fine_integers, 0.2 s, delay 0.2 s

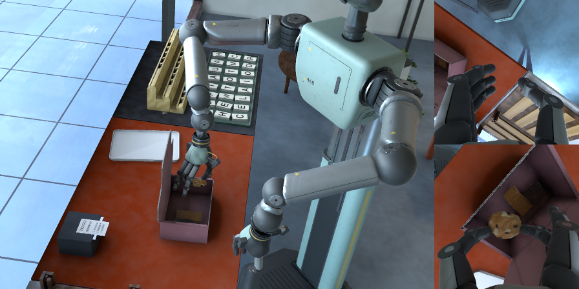R 498 -133 120, 13 16 -98, 96 21 16, 46, tips 0 -34 131, 23 78 145, 0 29 131, -23 78 145. L 561 257 163, -4 -25 -97, 18 95 -26, 39, tips 0 29 145, 23 -28 146, 0 -28 146, -23 -28 147. Base. Camera 1260 1029 1344, -46 -65 -60, -84 53 8
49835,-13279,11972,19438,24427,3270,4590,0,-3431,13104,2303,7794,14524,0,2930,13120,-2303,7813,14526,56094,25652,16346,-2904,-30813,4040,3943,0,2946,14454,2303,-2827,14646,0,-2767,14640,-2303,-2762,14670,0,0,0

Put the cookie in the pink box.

49878,-13286,9718,19427,24432,3260,3101,0,-2839,12900,2303,7785,14531,0,2059,12896,-2303,7868,14449,56083,25630,16371,-2902,-30820,4018,3965,0,3002,14458,2303,-2901,14619,0,-2777,14636,-2303,-2753,14692,9,8,-1
